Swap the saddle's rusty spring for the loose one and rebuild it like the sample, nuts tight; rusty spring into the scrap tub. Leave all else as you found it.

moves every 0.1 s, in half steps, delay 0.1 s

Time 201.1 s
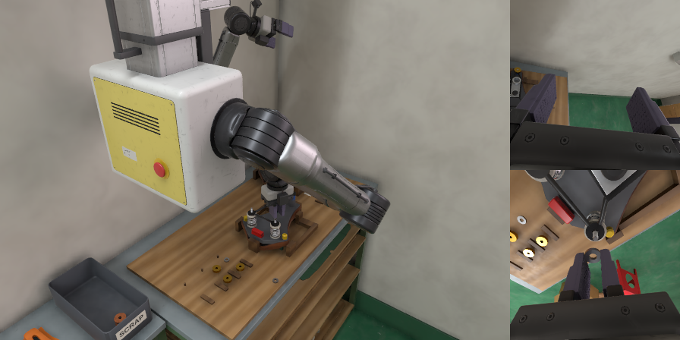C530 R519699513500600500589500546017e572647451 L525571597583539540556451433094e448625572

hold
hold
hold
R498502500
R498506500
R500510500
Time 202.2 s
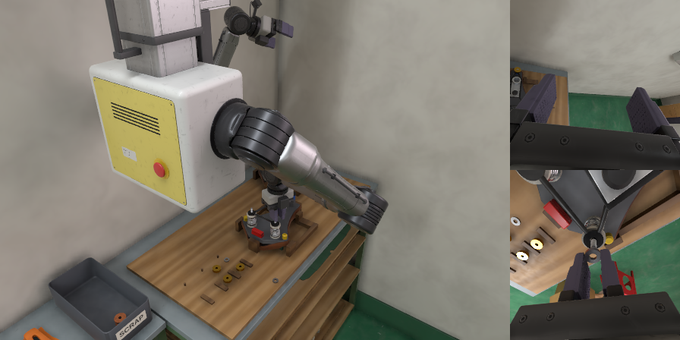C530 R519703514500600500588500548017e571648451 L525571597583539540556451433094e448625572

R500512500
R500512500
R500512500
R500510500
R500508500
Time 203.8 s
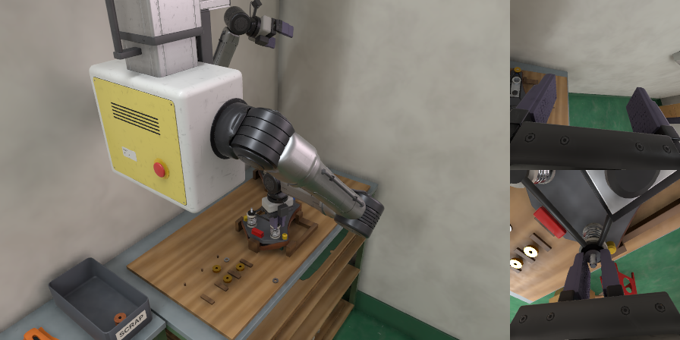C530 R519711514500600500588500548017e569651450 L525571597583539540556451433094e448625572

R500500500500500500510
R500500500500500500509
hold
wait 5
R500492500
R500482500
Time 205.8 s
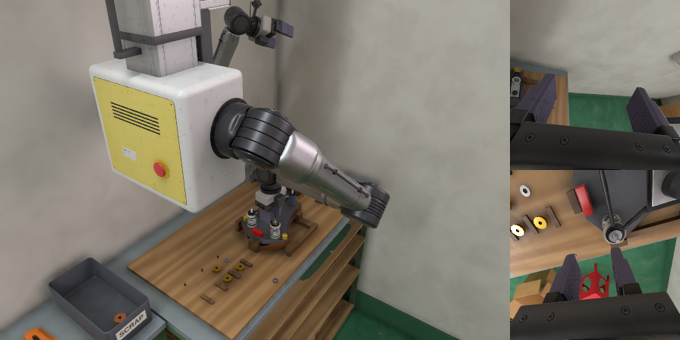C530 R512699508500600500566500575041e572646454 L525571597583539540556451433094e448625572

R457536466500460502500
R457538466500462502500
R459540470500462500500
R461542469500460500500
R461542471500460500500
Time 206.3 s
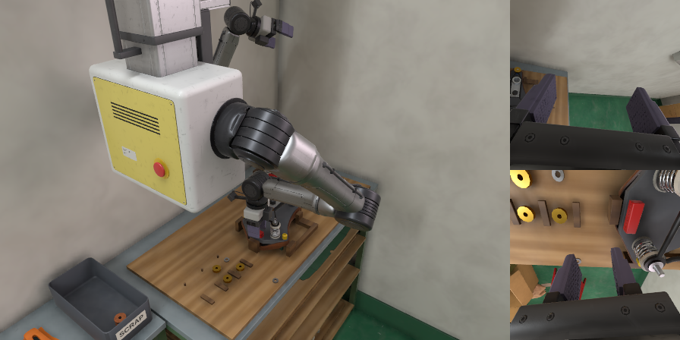C530 R501709500500600500536500593041e568650455 L525571597583539540556451433094e448625572

R461542471500460500500
R464544473500462500500
R468544474500462500500
R472540477500460500500
R477536482500460500500
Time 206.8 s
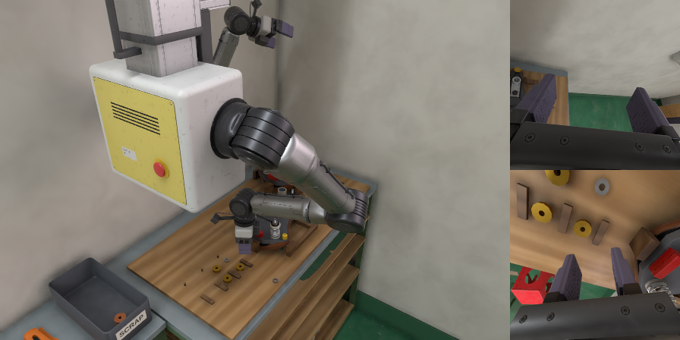C530 R492720493500600500501500600041e562653457 L525571597583539540556451433094e448625572

R484532489500460500500
R489528492500462500500e492494523
R495520495500466500500
R498512498500470500500
R498506500500482500500
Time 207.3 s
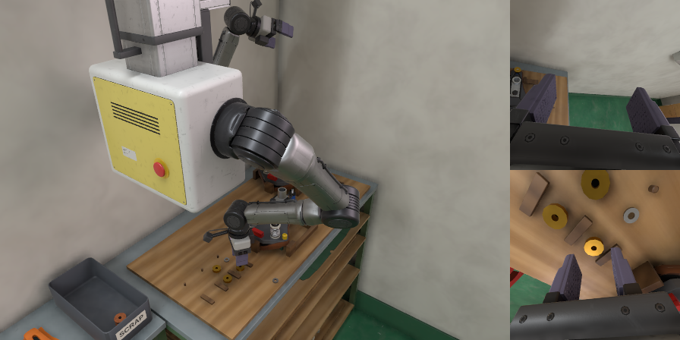C530 R487728489500600500467500594041e559653462 L525571597583539540556451433094e448625572

hold
hold
R502500498
R502502498
R500514498
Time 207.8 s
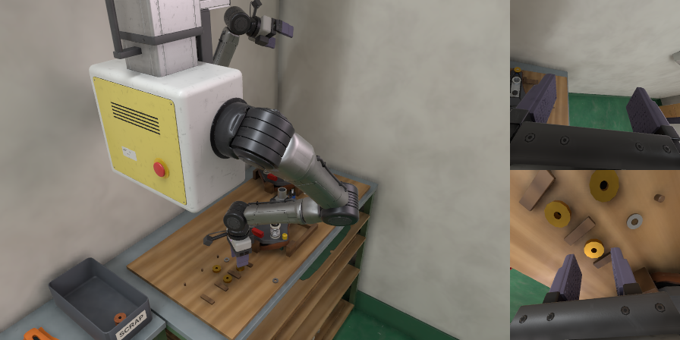C530 R487729489500600500460500591041e559653463 L525571597583539540556451433094e448625572

R500528498
R500536498
R500534498
R500524500
R498514500
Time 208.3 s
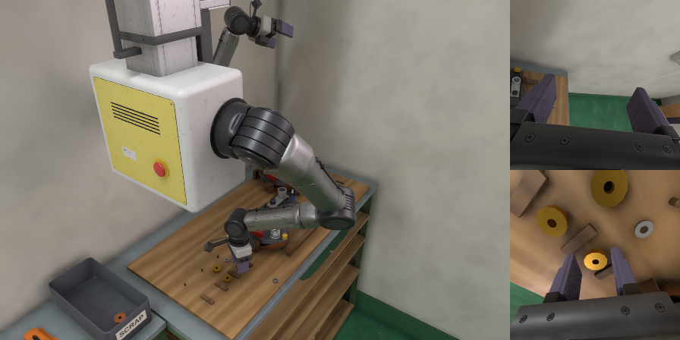C530 R487736489500600500460500591041e557655462 L525571597583539540556451433094e448625572

R500506500
R500502500
hold
R500500500500500502474
R500500500
R500500500500500500500
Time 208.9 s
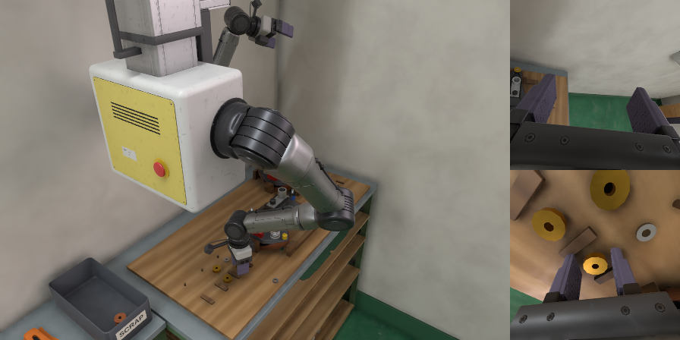C530 R487737489500600500460500591041e556656462 L525571597583539540556451433094e448625572

hold
hold
hold
hold
hold
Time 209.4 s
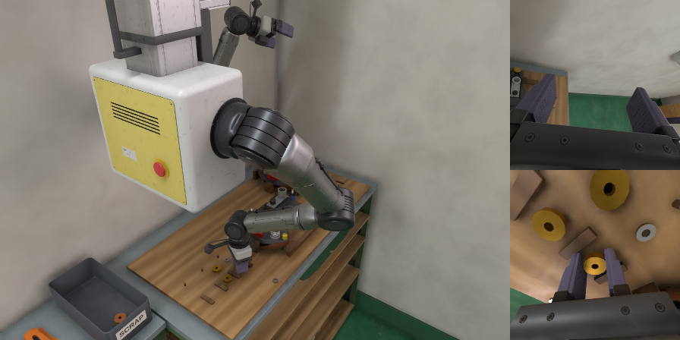C530 R487737489500600500460500591027e556656462 L525571597583539540556451433094e448625572

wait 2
R500488500
R500476500500498500500
R502470500500490500500
R502470502500480500500
R504464503500470500500
R503458505500464500500
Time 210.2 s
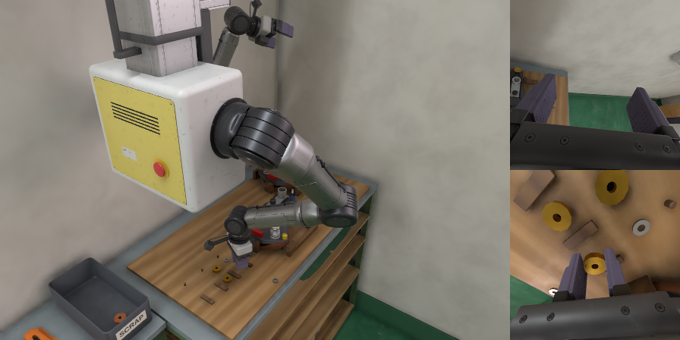C530 R488732489500600500453500588027e558653463 L525571597583539540556451433094e448625572

R509454508500460500500
R510450510500460500500
R516450513498460500500
R518452515498460500500
R521456520500460500500
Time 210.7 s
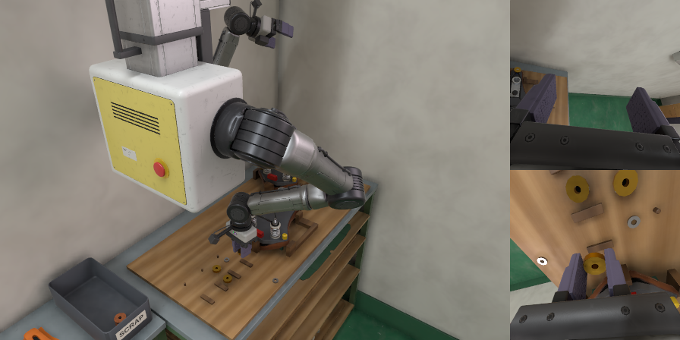C530 R490720491500600500426500568027e563643472 L525571597583539540556451433094e448625572

R522458522500460500500
R526460525500462500500
R528462527500462500500
R532466528500460500500
R532468528500460500500
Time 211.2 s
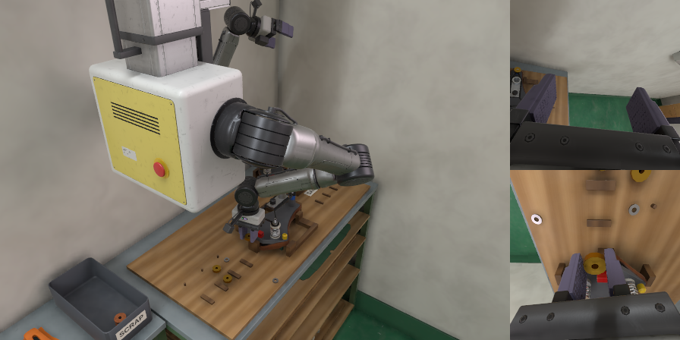C530 R496709497500600500407500538027e569630479 L525571597583539540556451433094e448625572

R533470530500460500500
R535472531500462500500
R535474533500462500500
R535476533500462500500
R535478533500460500500
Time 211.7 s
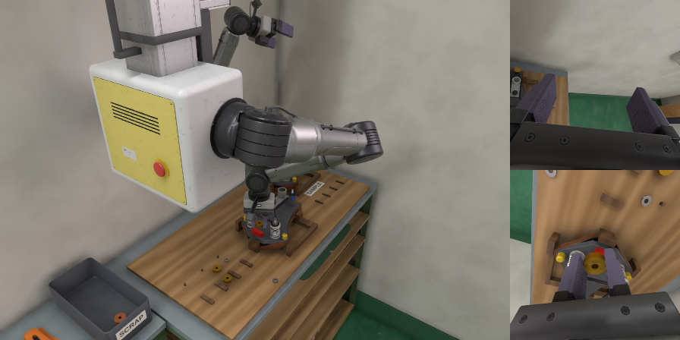C530 R505702505500600500400500503027e573615484 L525571597583539540556451433094e448625572

R537478533500460500500
R533482530500460500500
R532486528500460500500e511478496
R526492525500460500500e512488492
R525496521500462500500
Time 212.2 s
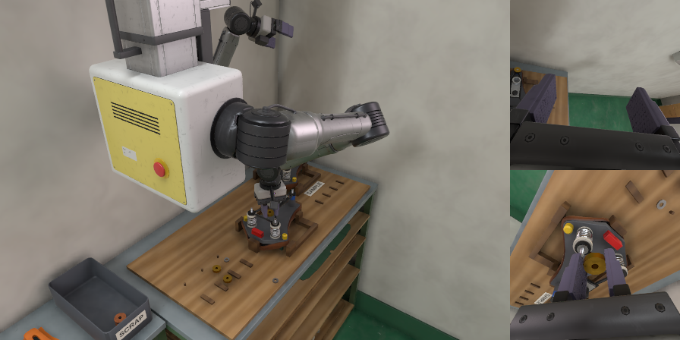C530 R513697513500600500405500468027e575604486 L525571597583539540556451433094e448625572

R519502518500460500500
R512508512500462500500
R507510507500466500500
R502508502500472500500
R500506500500484500500
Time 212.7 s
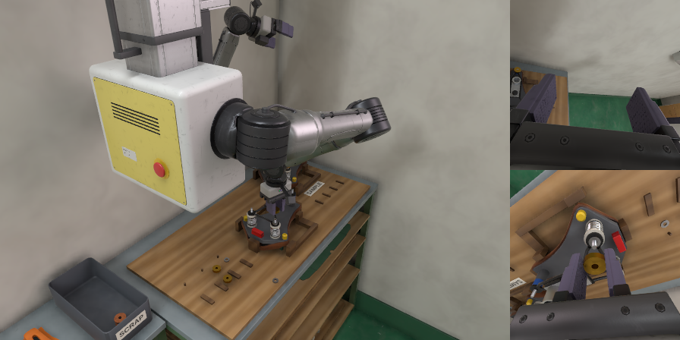C530 R518698517500600500421500439027e575601487 L525571597583539540556451433094e448625572

hold
hold
hold
R500502500
R500506500
R500510500
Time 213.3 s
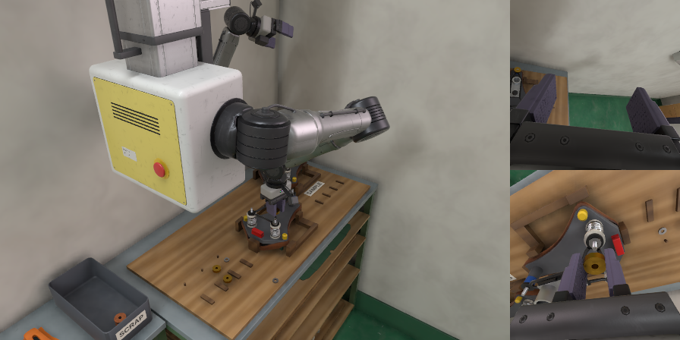C530 R518699517500600500426500433027e575601488 L525571597583539540556451433094e448625572

R500512500
R500512502
R500512502
R500512500
R500512500
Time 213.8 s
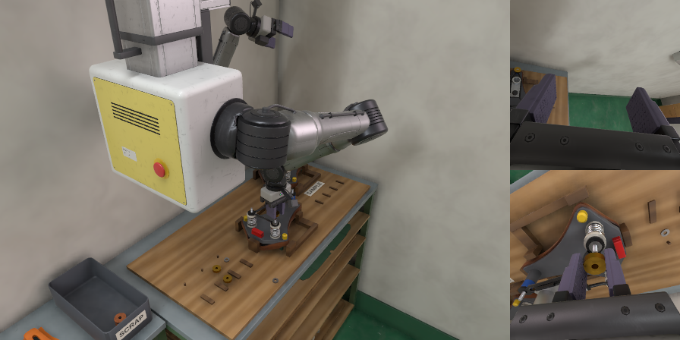C530 R518702517500600500426500433027e574604488 L525571597583539540556451433094e448625572

R500510500
R500508500
R500506500
R500506500
R500506500
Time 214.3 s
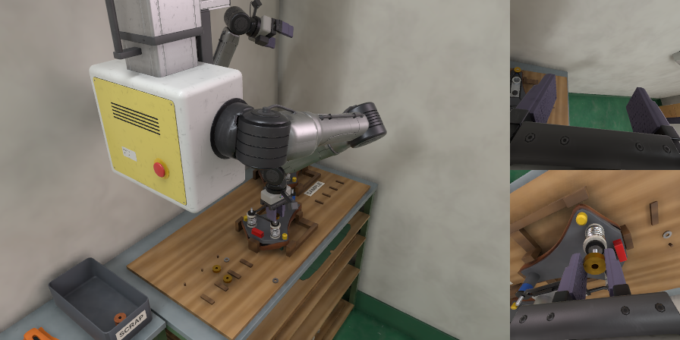C530 R518704517500600500426500433027e573606488 L525571597583539540556451433094e448625572

R500510500
R500512500
R500512500
R500508500
R500504500
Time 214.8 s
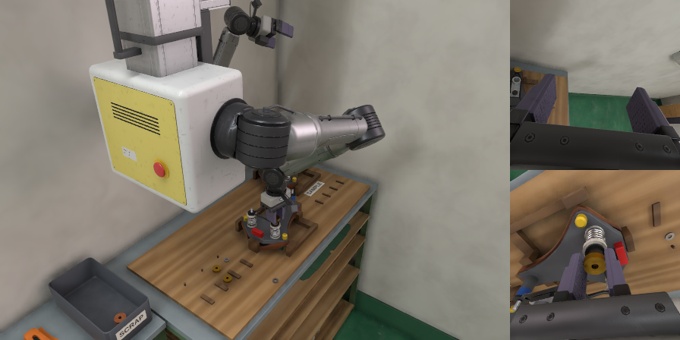C530 R518707517500600500426499433027e573607488 L525571597583539540556451433094e448625572

R500502500
hold
hold
R500500500500544500500
R500500500500590500500
R500500500500614500500
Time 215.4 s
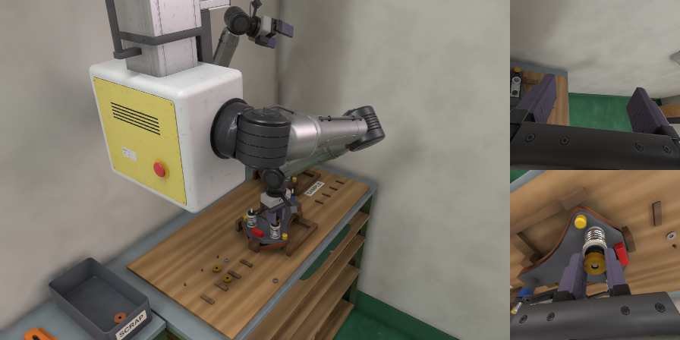C530 R518707517500600500419500441027e573609487 L525571597583539540556451433094e448625572

R500500500500616500500
R500500500500616500500
R500500500500616500500
R500500502500616500500
R500500500500616500500
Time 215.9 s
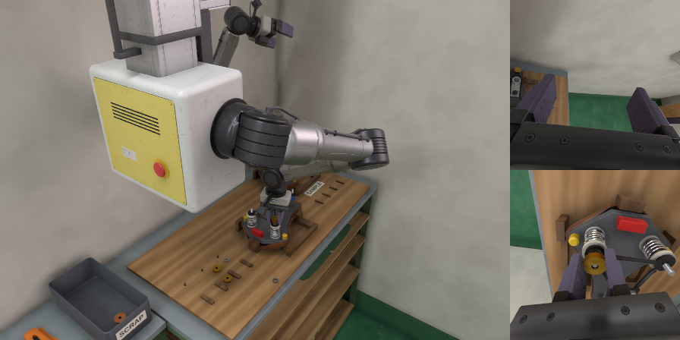C530 R517707517500600500408500538027e576620477 L525571597583539540556451433094e448625572

R500500500500616500500e499538469
R500500500500616500500
R500500500500616500500
R500500500500616500500
R500500500500616500500
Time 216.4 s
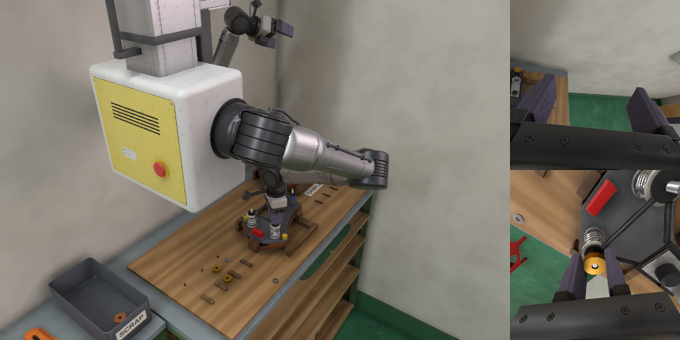C530 R517707517500600500475500597027e576631468 L525571597583539540556451433094e448625572

R500500500500616500500e489538470
R500500500500616502500
R500500500500614502500
R500500500500614500500
R500500500500616500500
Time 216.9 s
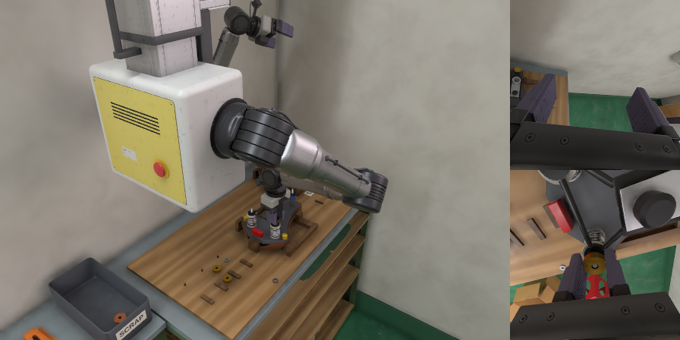C530 R518707517500600500577500564027e573641460 L525571597583539540556451433094e448625572

R500500500500616500500e479538472
R500500500500616500500
R500500500500616502500
R500500500500616500500
R500500500500616500500e466536474
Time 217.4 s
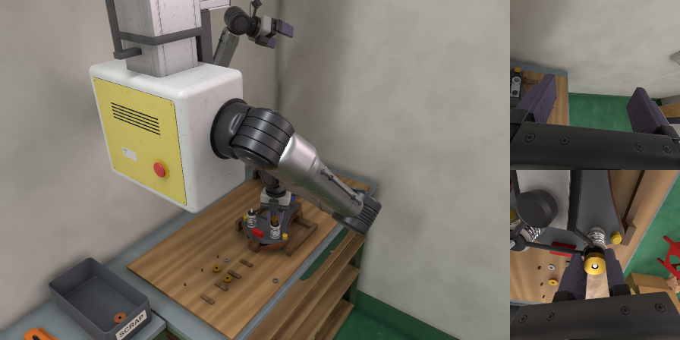C530 R518707517500600500595500467027e567652452 L525571597583539540556451433094e448625572

R500500500500616500500
R500500502500616500500
R498500502500616500500
R498500502500616500500e454538475
R500500502500608500510
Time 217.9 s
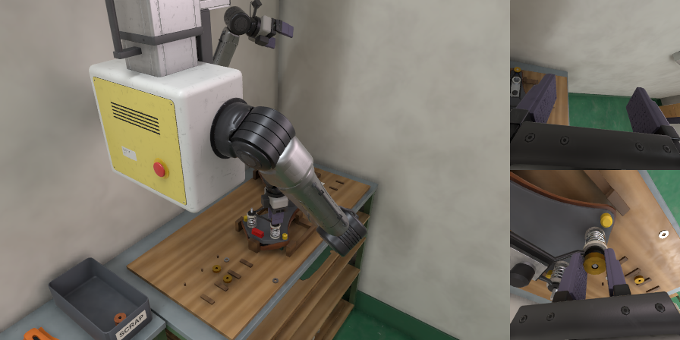C530 R518707517500600500531500405027e556662445 L525571597583539540556451433094e448625572

R500500500500570500509
hold
R500500502500504500500
hold
hold
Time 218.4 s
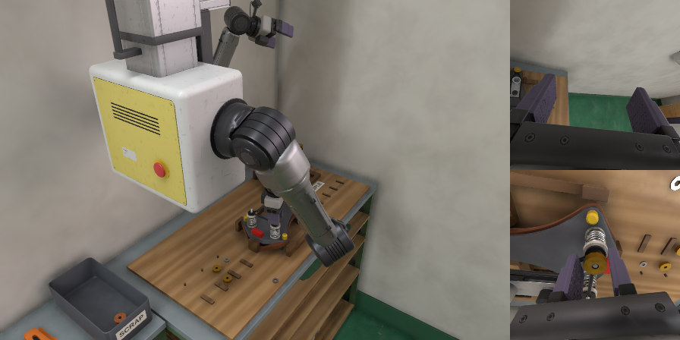C530 R518707517500600500469500405036e550667442 L525571597583539540556451433094e448625572

R500500500500492500500
R500500500500454500500
R500500500500412500500e545468518
R502500498500388500500
R502500500500386500500
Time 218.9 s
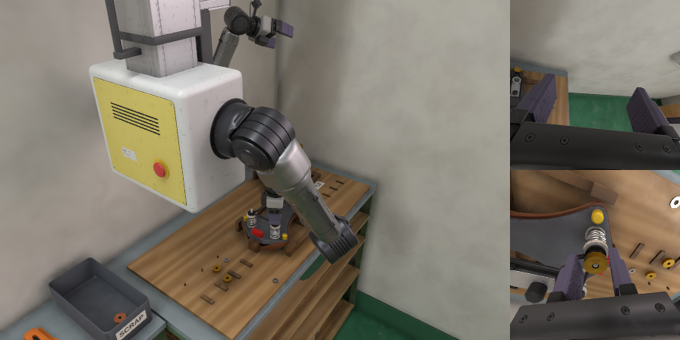C530 R517708517500600500490500401036e554664444 L525571597583539540556451433094e448625572

R498500500500384502500
R498500500500384502500e543458530
R502500500500384500500
R502500500500386500500
R498500500500384500500
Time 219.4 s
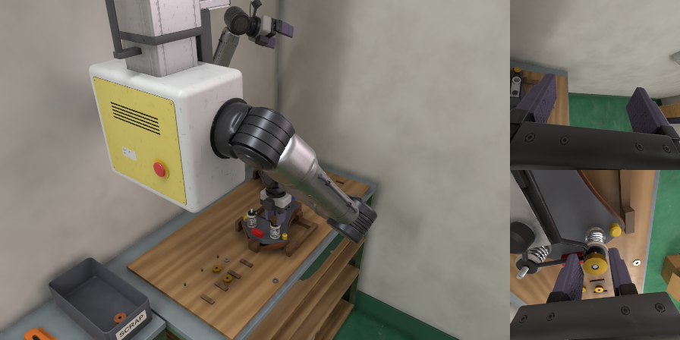C530 R518708517500600500585500448036e565653451 L525571597583539540556451433094e448625572

R500500500500384500500
R500498500500384500500e529456534
R500498500500386500500
R500498500500386500500
R500500500498384500500
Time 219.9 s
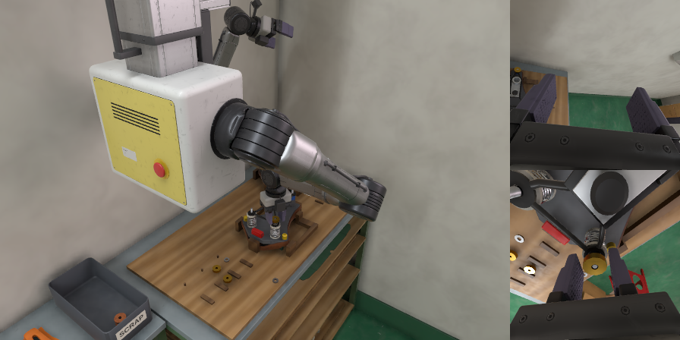C530 R518707517500600500589500546036e572643459 L525571597583539540556451433094e448626572

R500500500498384500500
R500500500500384500500e512456535
R500500500500384502500
R500500500500384500500
R500500500500384500500
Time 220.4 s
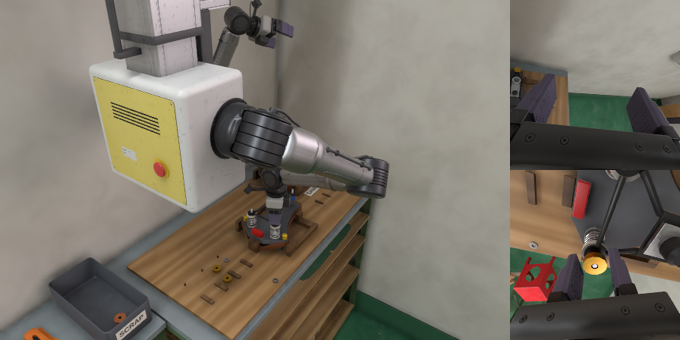C530 R518708517500600500516500599036e576632467 L525571597583539540556451433094e448625572

R500498500500384500500
R500498502500384500500
R500500500500384500500e497454540
R500500500500384500500
R500500500500386500500
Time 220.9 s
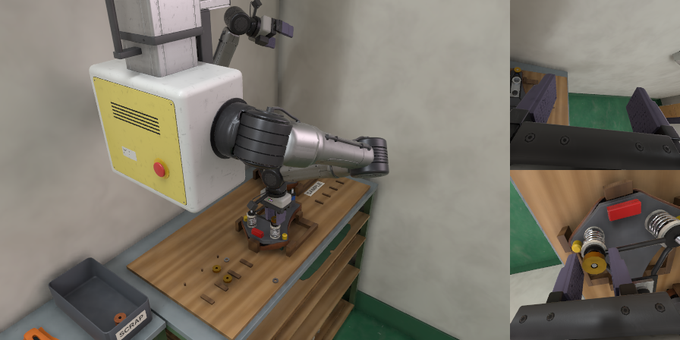C530 R518708517500600500418500557036e576622476 L525571597583539540556451433094e448625572

R500500500500386500500
R498500500500384500500
R500498500500384500500
R500498500498392500500
R500500500498430500500
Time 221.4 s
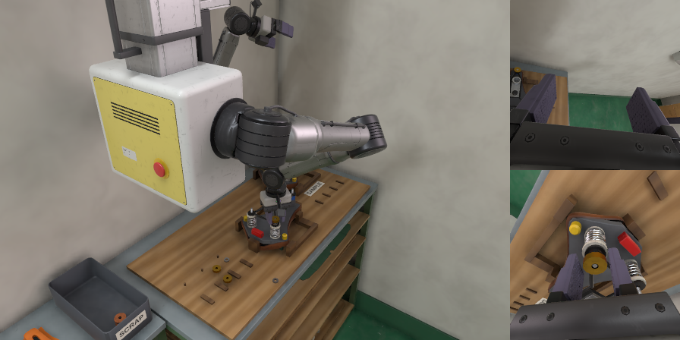C530 R517707517500600500409500459036e574611485 L525571597583539540556451433094e448625572

R500500500500472500500
hold
R502500500500500500480
hold
R500500500
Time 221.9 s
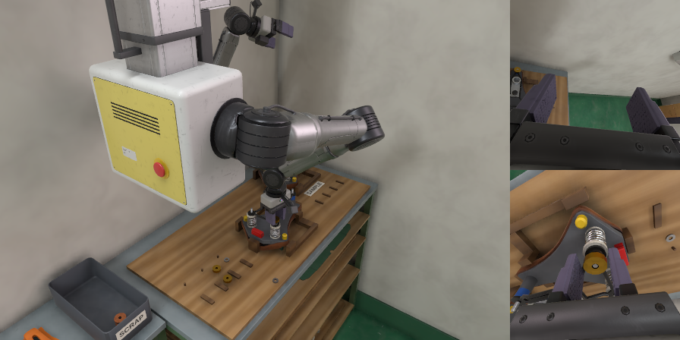C530 R518707517500600500426500433036e572608488 L525571597583539540556451433094e448625572

hold
hold
hold
hold
hold
R500500500500546500500
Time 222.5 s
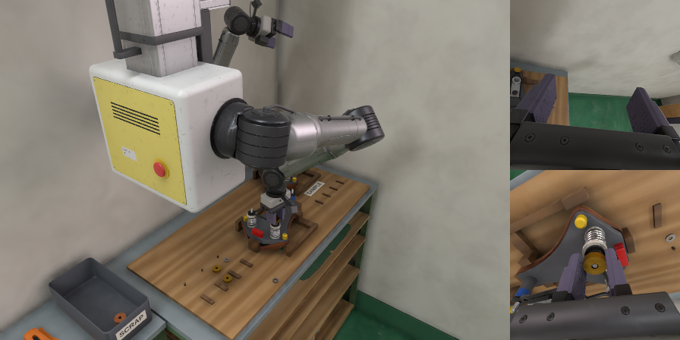C530 R518707517500600500426500433028e572608488 L525571597583539540556451433094e448625572

R500500500500592500500
R500500500500614500500
R500500500500616500500
R500500500500616500500
R500500500500616500500
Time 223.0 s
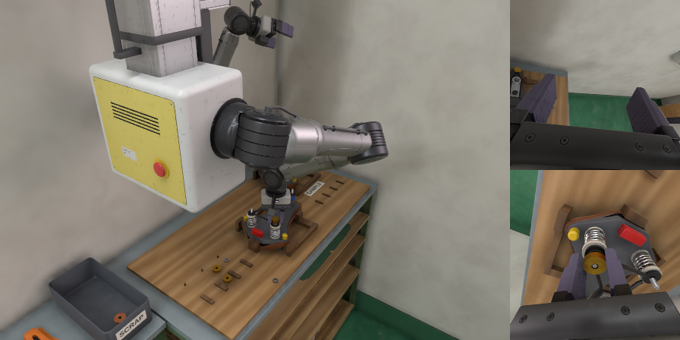C530 R518708517500600500400500508028e575616481 L525571597583539540556451433094e448625572

R500500500500616500500
R500500500500616500500e501538470
R500500500500616500500
R500500502500616500500
R500500500500616500500
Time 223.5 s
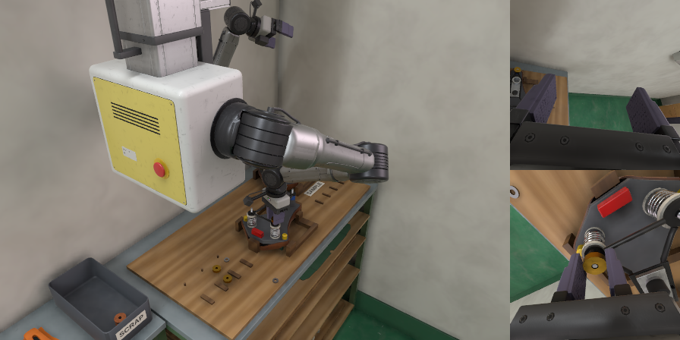C530 R518708517500600500456500590028e577626472 L525571597583539540556451433094e448625572

R500500502500616500500
R500500502500616500500
R500500502500616500500e489538472
R500500502500616500500
R500500502500616500500
